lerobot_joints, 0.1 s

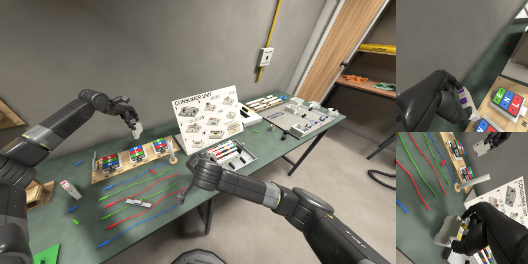R joints 54 10 -73 113 17 -93 25, 408 62 71, 32 -28 -91, 65 76 0, 37, tips 15 13 124, 15 86 125, 6 44 74, -10 41 66, -21 39 60. L joints 66 63 -53 81 72 -64 26, 575 430 162, 3 -20 -98, -99 -16 0, 27, tips 15 -16 124, 15 -71 125, 7 -45 62, -10 -42 56, -22 -42 51. Torso joints 322. Base. Head 10 39. Camera 87 17 573, 75 13 -65, 17 -99 0
{"right_j1.pos": 53.8, "right_j2.pos": 10.2, "right_j3.pos": -73.4, "right_j4.pos": 113.4, "right_j5.pos": 16.9, "right_j6.pos": -92.8, "right_j7.pos": 25.2, "right_grip.pos": 38, "right_thumb_x.pos": 15.1, "right_thumb_y.pos": 13.2, "right_thumb_z.pos": 124.4, "right_index_x.pos": 15.5, "right_index_y.pos": 85.8, "right_index_z.pos": 125.3, "right_middle_x.pos": 6.4, "right_middle_y.pos": 43.8, "right_middle_z.pos": 73.8, "right_ring_x.pos": -9.8, "right_ring_y.pos": 40.6, "right_ring_z.pos": 66.4, "right_little_x.pos": -21.4, "right_little_y.pos": 38.9, "right_little_z.pos": 59.6, "left_j1.pos": 65.8, "left_j2.pos": 63.2, "left_j3.pos": -52.7, "left_j4.pos": 80.6, "left_j5.pos": 72.0, "left_j6.pos": -63.7, "left_j7.pos": 26.2, "left_grip.pos": 28, "left_thumb_x.pos": 14.9, "left_thumb_y.pos": -16.4, "left_thumb_z.pos": 124.2, "left_index_x.pos": 14.6, "left_index_y.pos": -70.9, "left_index_z.pos": 125.3, "left_middle_x.pos": 6.6, "left_middle_y.pos": -45.1, "left_middle_z.pos": 62.4, "left_ring_x.pos": -10.2, "left_ring_y.pos": -42.4, "left_ring_z.pos": 56.1, "left_little_x.pos": -22.0, "left_little_y.pos": -42.1, "left_little_z.pos": 51.1, "t1.pos": 322.0, "forward.pos": 0.0, "left.pos": 0.0, "turn_left.pos": 0.0, "pan.pos": 9.7, "tilt.pos": 39.0}

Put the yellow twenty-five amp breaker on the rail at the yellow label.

{"right_j1.pos": 54.1, "right_j2.pos": 10.5, "right_j3.pos": -74.4, "right_j4.pos": 113.0, "right_j5.pos": 16.9, "right_j6.pos": -92.0, "right_j7.pos": 26.0, "right_grip.pos": 24, "right_thumb_x.pos": 15.1, "right_thumb_y.pos": 22.0, "right_thumb_z.pos": 124.4, "right_index_x.pos": 15.5, "right_index_y.pos": 73.8, "right_index_z.pos": 125.4, "right_middle_x.pos": 6.4, "right_middle_y.pos": 44.0, "right_middle_z.pos": 73.8, "right_ring_x.pos": -9.9, "right_ring_y.pos": 40.7, "right_ring_z.pos": 66.1, "right_little_x.pos": -21.2, "right_little_y.pos": 38.8, "right_little_z.pos": 59.7, "left_j1.pos": 65.8, "left_j2.pos": 63.2, "left_j3.pos": -52.7, "left_j4.pos": 80.5, "left_j5.pos": 72.0, "left_j6.pos": -63.8, "left_j7.pos": 26.2, "left_grip.pos": 12, "left_thumb_x.pos": 15.9, "left_thumb_y.pos": -32.6, "left_thumb_z.pos": 121.7, "left_index_x.pos": 16.9, "left_index_y.pos": -54.7, "left_index_z.pos": 121.4, "left_middle_x.pos": 6.6, "left_middle_y.pos": -45.2, "left_middle_z.pos": 62.3, "left_ring_x.pos": -10.6, "left_ring_y.pos": -41.9, "left_ring_z.pos": 56.5, "left_little_x.pos": -21.4, "left_little_y.pos": -41.7, "left_little_z.pos": 51.0, "t1.pos": 321.9, "forward.pos": 0.0, "left.pos": 0.0, "turn_left.pos": 0.0, "pan.pos": 9.6, "tilt.pos": 38.9}
